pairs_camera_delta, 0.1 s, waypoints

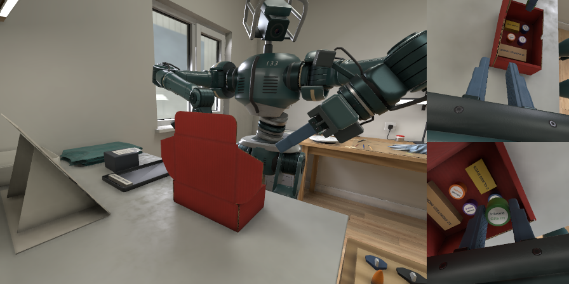R -40 68 651, -2 97 22, -61 -19 77, 30. L 141 3 381, -62 51 60, 60 -18 78, 24. Base. Camera 1127, 2 -98 -22

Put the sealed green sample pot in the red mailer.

R: position x=+78 y=+22 z=-69 rotation rx=+0.1 ry=-13.1 rz=-3.6 grip=-4 | L: position x=+0 y=-1 z=+0 rotation rx=+0.0 ry=+0.0 rz=+0.1 | base forward=+0 left=+0 turn_left=+0.0
